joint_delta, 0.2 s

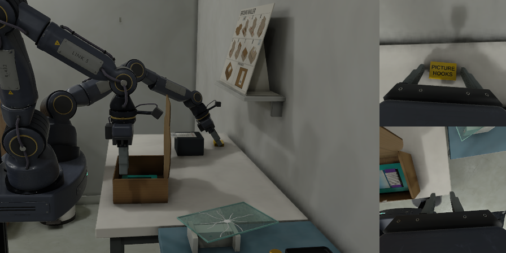R joints -6 0 -12 122 -24 59 7, 326 -288 153, 0 0 -100, 0 -100 0, 35. L joints 27 60 -2 46 6 38 -42, 707 484 20, 55 -5 -84, -8 -100 0, 92. Torso joints 469. Base. Camera 388 -1319 496, 10 97 -22, 99 -10 3

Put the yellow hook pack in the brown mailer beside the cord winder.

L499497500507499493499497 B500500500
